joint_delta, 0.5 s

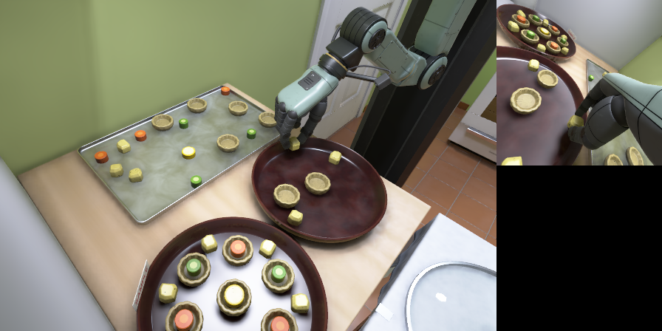R joints 14 -9 130 -3 -83 4, 488 -94 64, 3 -1 -100, 95 -32 3, 10, tips 20 36 148, 21 77 150, 9 53 80, -14 51 71. Torso joints 616. Base. Camera 969 167 511, -54 -44 -71, -68 73 7

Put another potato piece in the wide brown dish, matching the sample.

R501485473502542502490t500504499i501495499m500500500r500500500 B500500500
